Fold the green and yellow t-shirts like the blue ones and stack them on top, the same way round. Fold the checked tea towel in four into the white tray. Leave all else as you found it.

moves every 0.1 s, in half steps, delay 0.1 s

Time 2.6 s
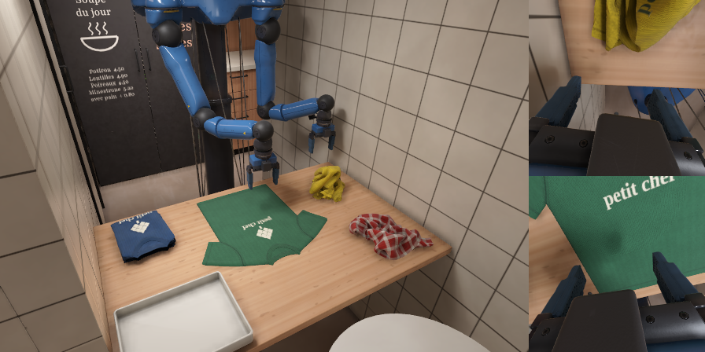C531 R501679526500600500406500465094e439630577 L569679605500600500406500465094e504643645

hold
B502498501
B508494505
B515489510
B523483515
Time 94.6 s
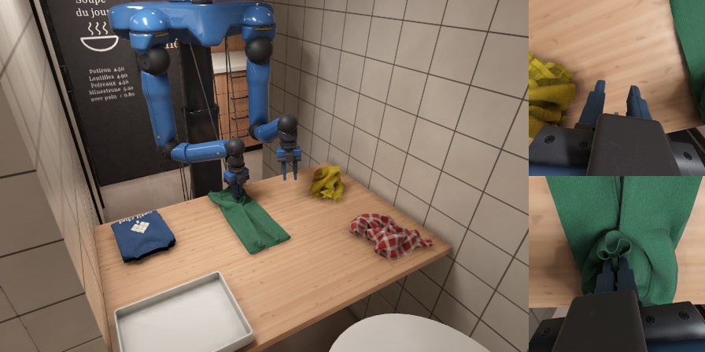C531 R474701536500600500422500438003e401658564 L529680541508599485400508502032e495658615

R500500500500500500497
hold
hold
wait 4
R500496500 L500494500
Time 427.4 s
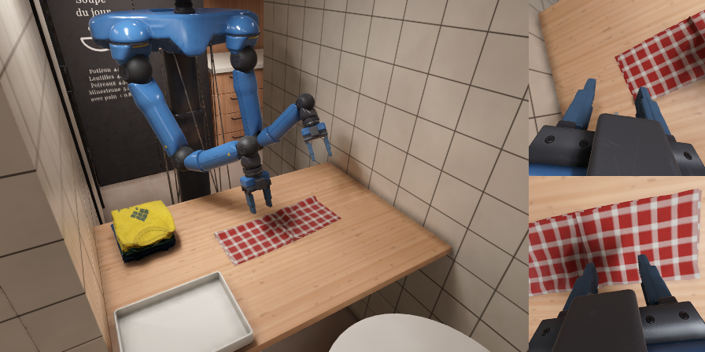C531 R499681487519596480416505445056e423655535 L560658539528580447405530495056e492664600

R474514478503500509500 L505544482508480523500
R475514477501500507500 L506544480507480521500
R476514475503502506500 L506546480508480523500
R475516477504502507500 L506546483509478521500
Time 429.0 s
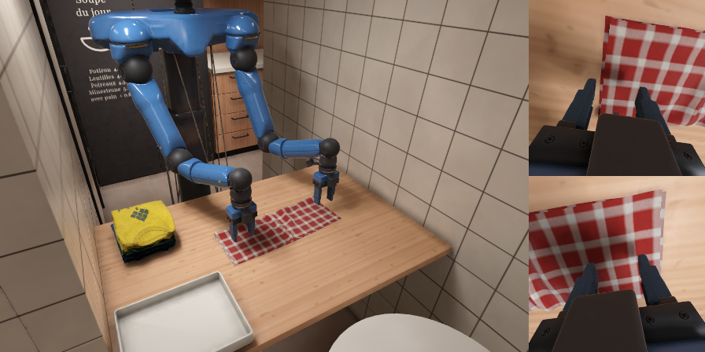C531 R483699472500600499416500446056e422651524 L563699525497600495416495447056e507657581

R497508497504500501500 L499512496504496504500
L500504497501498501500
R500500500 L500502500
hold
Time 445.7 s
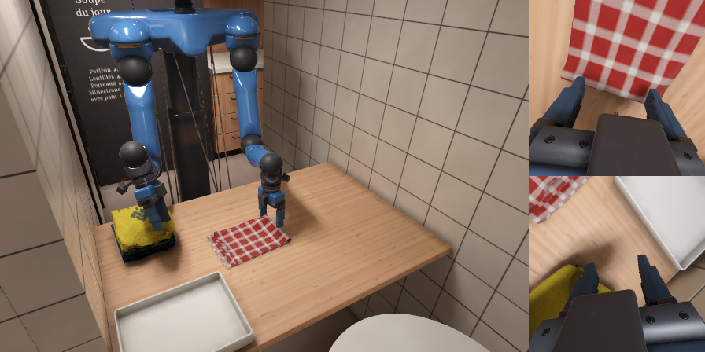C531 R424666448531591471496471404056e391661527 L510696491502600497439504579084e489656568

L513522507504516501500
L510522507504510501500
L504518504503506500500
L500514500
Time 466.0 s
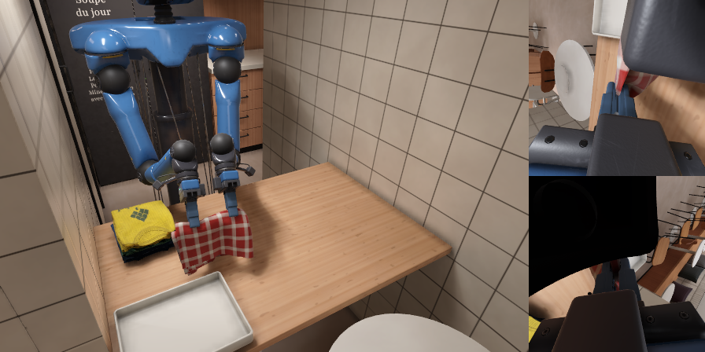C531 R451659438520572433533431436011e393663522 L479659451518571432466569564004e465665554

hold
hold
hold
hold
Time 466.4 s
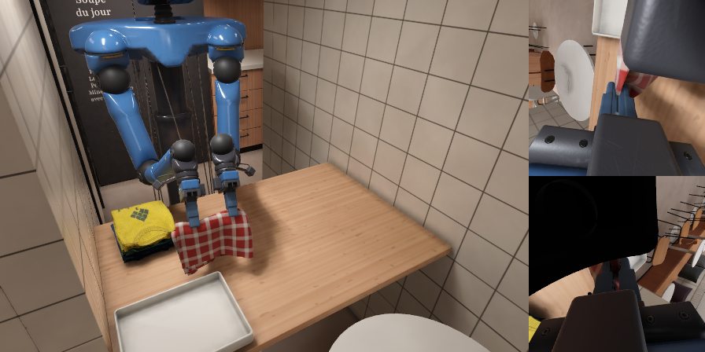C531 R451659438520572433533431436011e393663522 L479659451518571432466569564004e465665554

hold
hold
hold
hold
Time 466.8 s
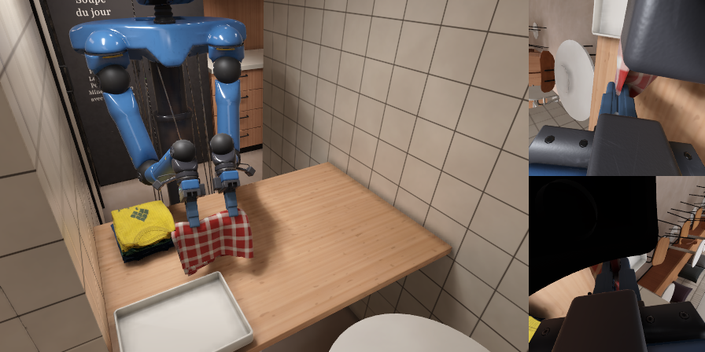C531 R451659438520572433533431436011e393663522 L479659451518571432466569564004e465665554

hold
hold
hold
hold
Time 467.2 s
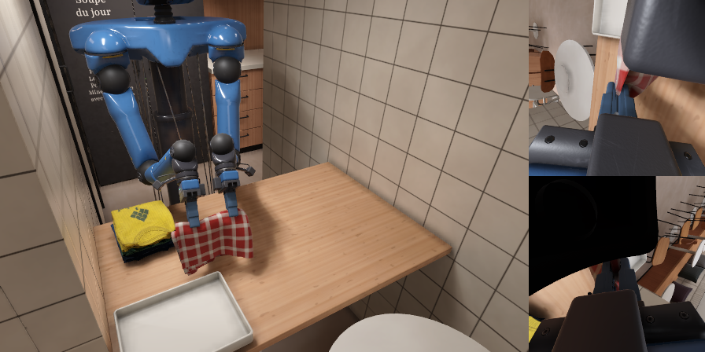C531 R451659438520572433533431436011e393663522 L479659451518571432466569564004e465665554

hold
hold
hold
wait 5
R497498491 L496498493
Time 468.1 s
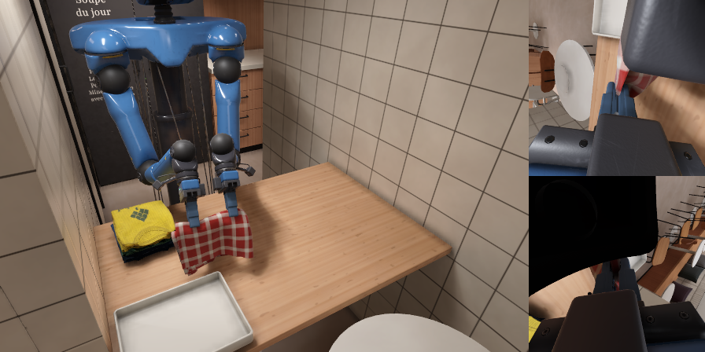C531 R451659438520572433533431436011e393663522 L479659451518571432466569564004e465665554

R492496480497498500500 L490496481497498500500
R485496464496498499500 L484496466494498500500
R480496450494498497500 L478496454493498501500
R476496437493496498500 L473494443493496501500
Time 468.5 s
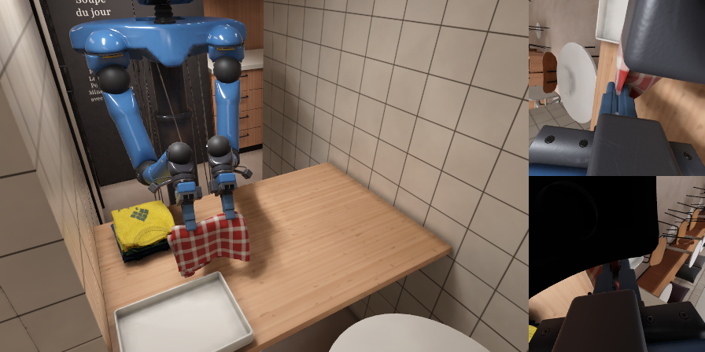C531 R449658430522570432534429438011e392663520 L475658444519569430465571561004e464663550

R473494429492496500500 L470494434492496500500
R473492423490494498500 L469494430490496501500
R475494419490494498500 L470492429489496503500
R476494420492496500500 L473492429489496503500
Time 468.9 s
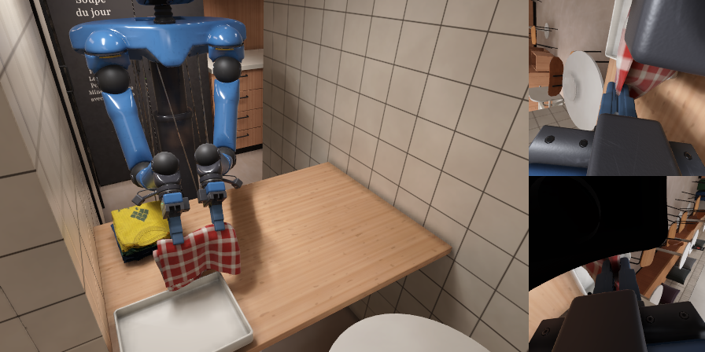C531 R443657413525565428536425444011e390660512 L469657428521565427462574555004e460658541

R480494425492496500500 L477494430490496501500
R490494432492496500500 L484496437490496501500
R497498439493496501500 L490496446491498503500
R502500445494496503500 L498498452491498503500
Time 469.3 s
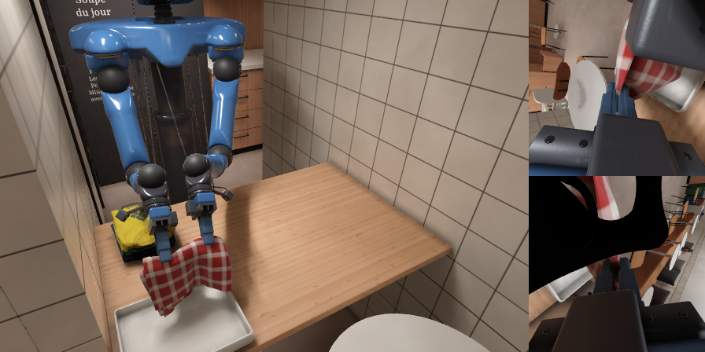C531 R440657398527561426538422450011e390656504 L465657414522560423460577549004e458651533

R508502448494496503500 L504504455493496504500
R511508448493496504500 L507508455493496504500
R514514445494496506500 L508512453493498504500
R515516444496496504500 L509516455494498506500
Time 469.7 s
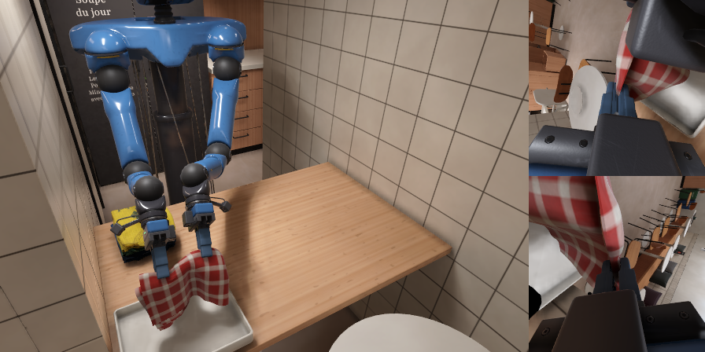C531 R442659385528559424542422454011e392650497 L466658403522557421457578544004e458645527

R515516447496494504500 L511518456494498506500
R515516449496494504500 L512516458494498503500
R514516454496496504500 L511516462494498503500
R511516459496498504500 L509516466496498504500
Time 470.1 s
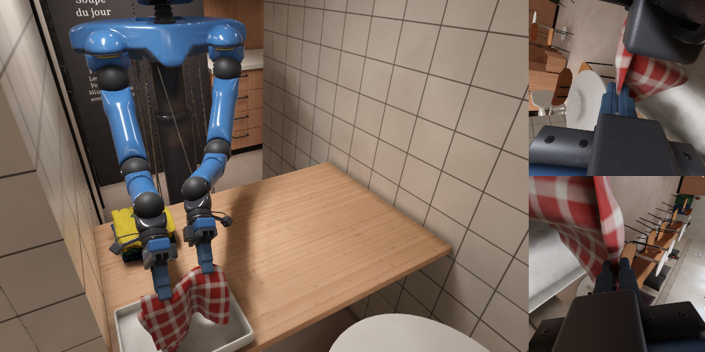C531 R446663374529558424546422458011e394642489 L467663394522555419453579541004e459638521

R509514466496498504500 L510514473496498504500
R508508476 L507508482497498503500
R506504486499498501500 L504506490
R502502493
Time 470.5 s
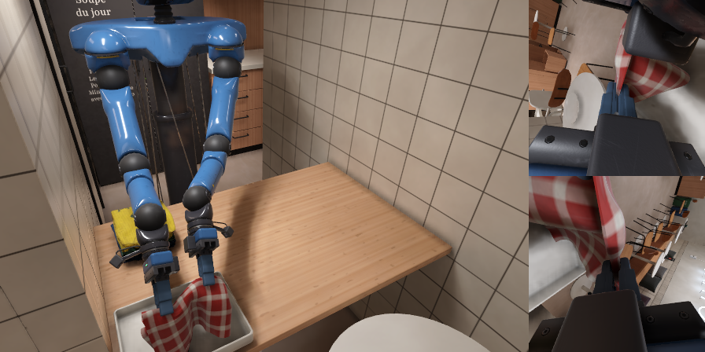C531 R448665368529557423548422460011e396636485 L468665389522554418451578539004e460633517

L504500501
hold
hold
hold
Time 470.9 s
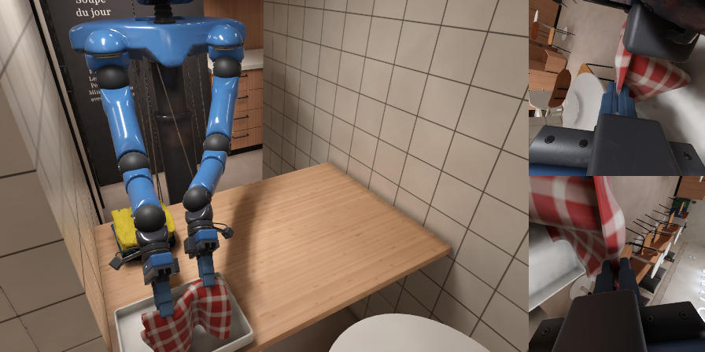C531 R448665368529557423548422461011e396635485 L469665389522554418451578539004e460632517

hold
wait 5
R501500496497500500500 L503498500497500500500
R504500493 L504500496
R507500487496500499500 L509502492496500499500
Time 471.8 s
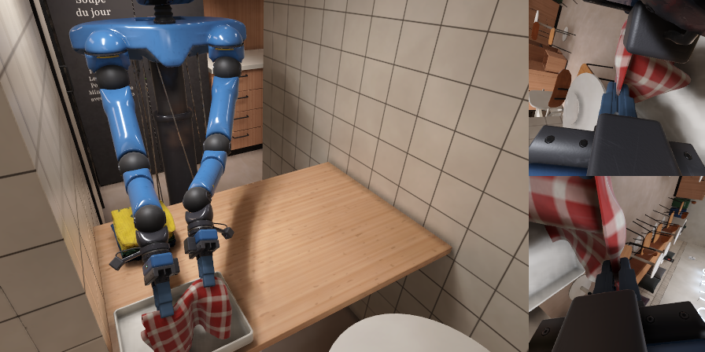C531 R448665367529556423548421462011e396635484 L469665388522553418452579538004e460632516

R509500483494500497500 L512500489493498498500
R510502482493500498500 L512500489490498498500
R510502482494500500500 L509502489487500498500
R507502485496500499500 L509502492489500500500
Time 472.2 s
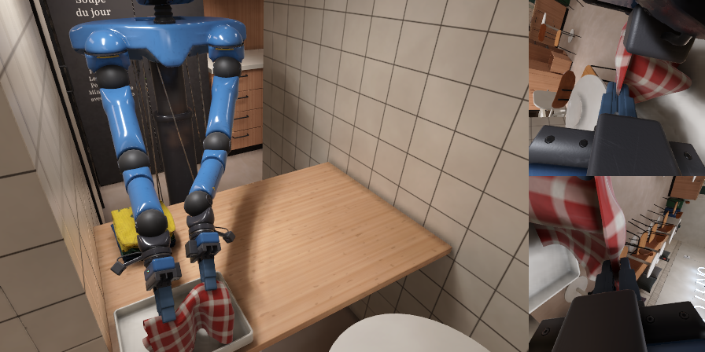C531 R451666364530553421548419465011e398630482 L471666385523548415452581533004e460630515

R504504490496500499500 L507502496492500500500
R500510497497500500500 L503508500492500500500
R496516501 L501516504493500501500
R494522503501500501500 L500522506494500500500
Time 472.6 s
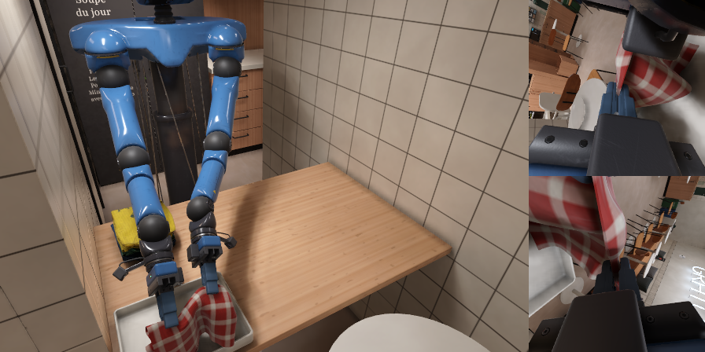C531 R452667362531551420547418467011e398628481 L471667384523542412452583528004e460630515

R494526506503502503500 L498526507496500501500
R490522513504502501500 L496524513501500501500
R485520520507502502500 L494518520508502500500
R480516528508504500500 L490514527513502502500
